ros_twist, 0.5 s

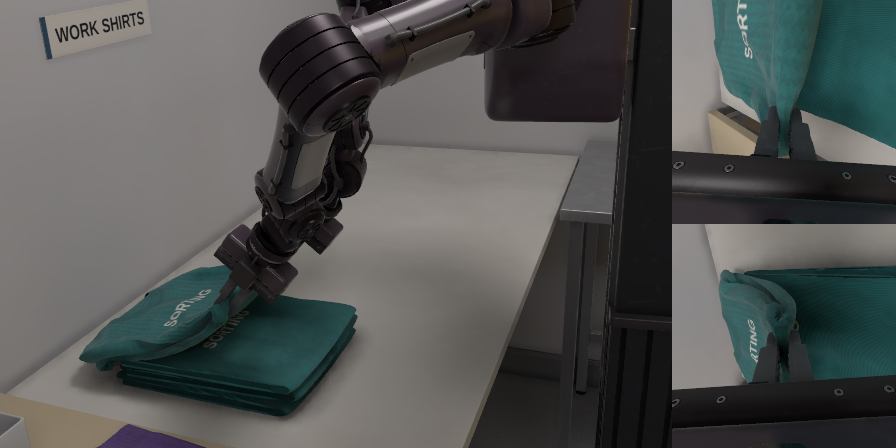R 488 31 158, 62 -6 -78, -78 8 -63, 8. L 505 215 159, 62 -6 -78, -78 7 -62, 9. Base. Camera 27 1153 687, 28 -89 -37, -96 -28 -6

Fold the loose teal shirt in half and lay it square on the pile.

right_twist: {linear: {x: -0.066, y: 0.007, z: -0.053}, angular: {x: 0.00, y: -0.03, z: 0.00}}
right_gripper: {position: 0.004}
left_twist: {linear: {x: -0.066, y: 0.007, z: -0.054}, angular: {x: 0.00, y: -0.06, z: -0.01}}
left_gripper: {position: 0.005}
cmd_vel: {linear: {x: 0.000, y: 0.000}, angular: {z: 0.000}}
